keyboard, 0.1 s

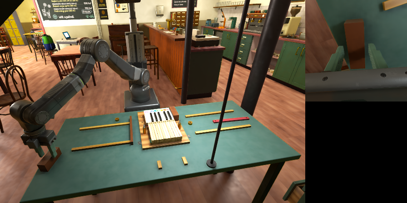R -475 523 490, 0 100 0, 100 0 -7, 48. Base. Camera 1323, -2 49 87, 100 3 0

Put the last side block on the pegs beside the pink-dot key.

> f1
